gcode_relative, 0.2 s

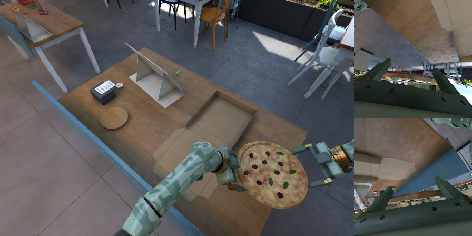R 523 -107 277, -2 70 -71, -100 -2 1, 110. L 522 108 281, 1 -70 -72, 100 0 1, 110. Base. Camera 297 343 924, 60 -3 -80, -5 -100 0

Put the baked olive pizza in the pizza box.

T2 G91 G1 X0.0 Y0.0 Z0.0 A0.0 B0.0 C0.0 S109.8
M100 (base) 1.3 -3.0 0.3
